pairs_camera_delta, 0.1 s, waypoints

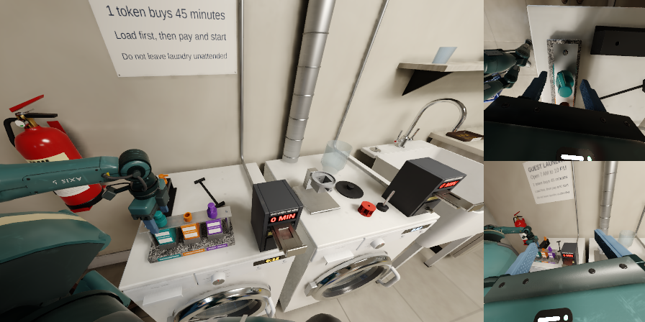R 312 39 39, -48 -44 76, 87 -33 36, 110. L -255 180 501, -2 82 57, -1 -57 82, 64. Base. Head 25 34. Camera 590, 0 -83 -56

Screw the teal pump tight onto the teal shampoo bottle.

R: position x=+0 y=+1 z=+1 | L: position x=+0 y=+1 z=+0 rotation rx=-0.1 ry=+0.2 rz=+0.2 grip=-40 | base forward=+0 left=+0 turn_left=+0.0 | head pan=-0.1 tilt=+0.0
